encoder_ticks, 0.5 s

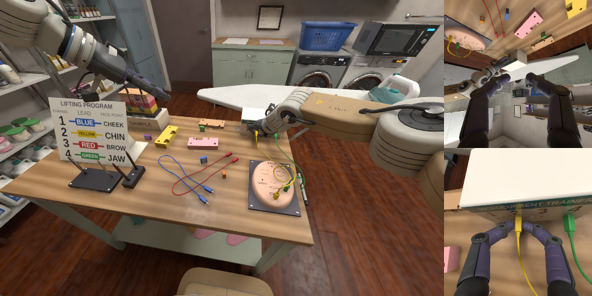R joints 99 -1 -114 50 -43 -8 -117, 667 -63 45, 65 17 -74, -3 -97 -24, 12, tips 0 -14 146, 0 15 146. L joints 132 56 -90 112 -66 16 27, 467 222 292, 53 -48 -70, 67 74 0, 27, tips 0 22 146, 0 -21 147. Torso joints 406. Base. Camera 114 14 459, 72 10 -69, 14 -99 0
3173,2033,753,2620,1560,1955,718,12,0,-14,146,0,15,146,3546,2683,1020,3317,1301,2234,2356,27,0,22,146,0,-21,147,406,0,0,2048

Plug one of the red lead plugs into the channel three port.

3209,2053,772,2675,1528,1944,741,26,0,-22,146,0,21,146,3546,2682,1020,3317,1301,2234,2356,27,0,22,146,0,-21,146,406,0,0,2048
